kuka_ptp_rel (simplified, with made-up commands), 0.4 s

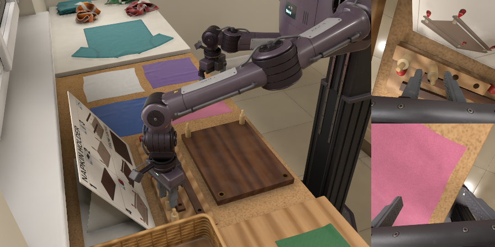R joints -29 -7 19 127 21 -98 24, 270 -338 61, 0 0 -100, -90 -43 0, 110. L joints 77 13 -105 32 -70 8 132, 625 212 66, 0 0 -100, 34 -94 0, 38. Torso joints 795. Base. Camera 763 900 814, -23 -78 -58, -95 32 -5

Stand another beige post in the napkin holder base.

L: PTP_REL {A1 -3.07, A2 -3.55, A3 -1.53, A4 -7.02, A5 2.66, A6 1.99, A7 -2.20}
L: GRIP(35.0)
